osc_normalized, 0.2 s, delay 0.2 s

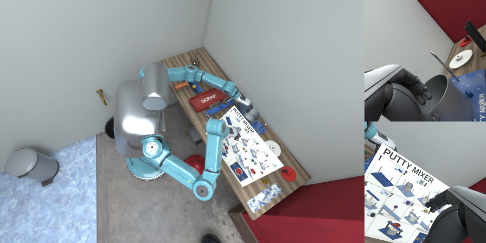R 477 -221 275, 0 0 -100, 100 0 0, 96, tips 15 -12 123, 21 106 124, 4 106 125. L 744 22 114, 32 -19 -93, -80 47 -37, 27, tips 15 -26 124, 21 -67 125, 4 -68 126. Base. Camera 131 -514 1107, 14 44 -88, 98 -16 8

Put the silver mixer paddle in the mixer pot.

[0.000, 0.000, 0.000, 0.000, 0.000, 0.000, -1.00, 0.000, 0.000, 0.000, 0.000, 0.000, 0.000, 0.000, 0.000, 0.000, -0.001, 0.002, 0.006, 0.000, 0.000, 0.000, 0.45, 0.000, 0.000, 0.000, 0.000, 0.000, 0.000, 0.000, 0.000, 0.000, 0.000, 0.000, 0.000]
